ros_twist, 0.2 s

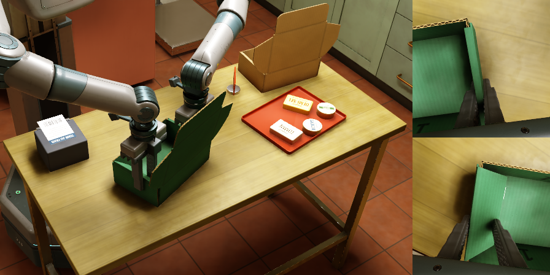R 650 -151 58, -1 1 -100, -17 98 1, 42. L 613 67 21, 1 0 -100, -17 99 0, 9. Base. Camera 1473 -833 1148, -50 56 -66, 71 70 6

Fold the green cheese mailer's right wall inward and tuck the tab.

right_twist: {linear: {x: 0.004, y: -0.024, z: -0.036}, angular: {x: -0.04, y: 0.00, z: 0.00}}
right_gripper: {position: 0.035}
left_twist: {linear: {x: 0.000, y: 0.000, z: 0.000}, angular: {x: 0.00, y: 0.00, z: 0.00}}
left_gripper: {position: 0.000}
cmd_vel: {linear: {x: 0.000, y: 0.000}, angular: {z: 0.00}}
